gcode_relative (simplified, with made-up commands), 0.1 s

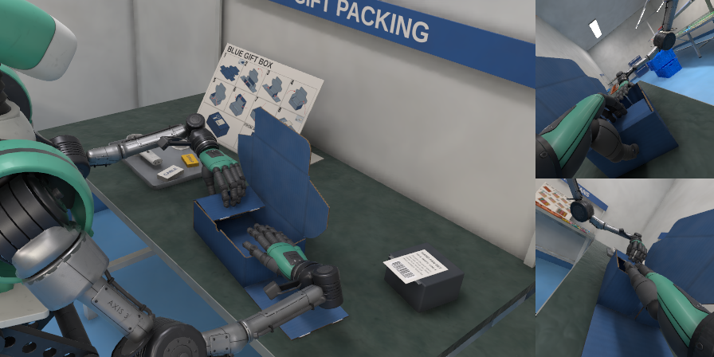R 511 -108 18, -8 54 -84, 13 84 53, 30, tips 55 103 75, 27 143 96, 4 153 102, -18 145 98, -40 122 87. L 524 116 73, -4 -53 -85, -1 85 -53, 60, tips 15 -9 124, 21 -84 125, 4 -86 125, -12 -82 122, -28 -83 109. Base. Camera -33 -926 817, 48 73 -49, 85 -52 6

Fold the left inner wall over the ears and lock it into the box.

T1 G91 G1 X0.0 Y0.0 Z0.0 A0.0 B0.0 C0.0 S30.2
T1 M100 (thumb) -1.8 1.1 -0.7
T2 G91 G1 X0.5 Y-0.3 Z-1.4 A2.6 B1.0 C-0.5 S50.4
T2 M100 (index) 0.0 1.9 0.0
T2 M100 (middle) 0.0 1.5 0.4
T2 M100 (little) -1.1 1.1 0.0
